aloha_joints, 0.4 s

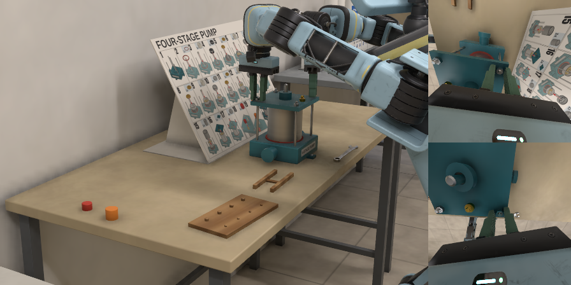R joints 127 39 -84 112 -79 98 -122, 449 -154 188, -1 -1 -100, 29 -96 0, 20. L joints 140 -3 -113 59 -58 82 142, 572 -30 186, 0 0 -100, 100 -5 0, 20. Torso joints 392. Base. Camera -266 1669 638, 48 -82 -30, -86 -50 0
[2.451, -0.052, -1.972, 1.034, -1.021, 1.440, 2.486, 0.18, 2.212, 0.677, -1.469, 1.955, -1.376, 1.716, -2.136, 0.18, 0.392, 0.000, 0.000, 0.000]

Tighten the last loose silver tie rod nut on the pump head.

[2.471, -0.060, -2.002, 1.027, -0.987, 1.431, 2.775, 0.00, 2.217, 0.676, -1.465, 1.957, -1.374, 1.720, -2.436, 0.00, 0.390, 0.000, 0.000, 0.000]
